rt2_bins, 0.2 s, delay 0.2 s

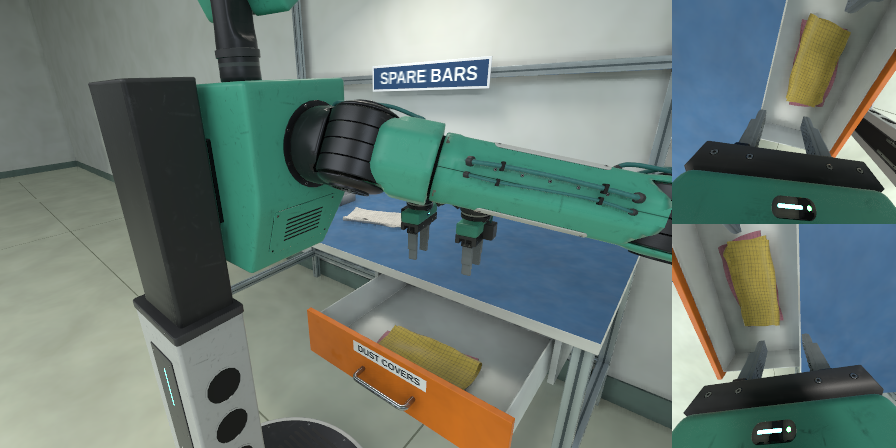R 437 -284 913, 1 0 -100, 100 8 1, 52. L 433 -143 913, 1 0 -100, -100 -10 -1, 52. Base. Camera -338 -597 1332, 67 65 -36, 68 -73 -5

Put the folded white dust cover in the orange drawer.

0 127 127 128 128 128 128 134 127 127 128 128 128 128 134 132 135 128
